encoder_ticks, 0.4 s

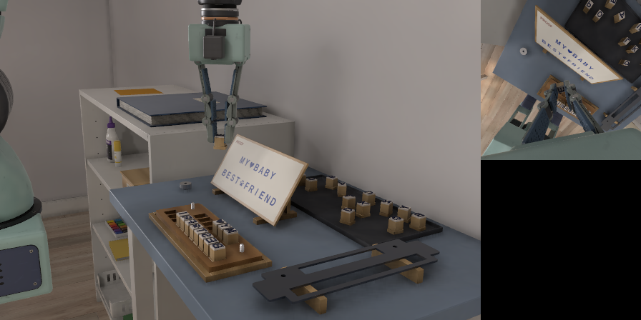R joints 6 9 22 115 -3 57 -34, 417 95 155, 0 1 -100, 78 -63 0, 17. Torso joints 270. Base. Camera 59 -674 333, 44 86 -26, 89 -46 0
2119,2147,2293,3355,2009,2694,1657,17,270,0,0,2048

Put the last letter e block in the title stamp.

2162,2062,2299,3561,2045,2569,1266,9,270,0,0,2048
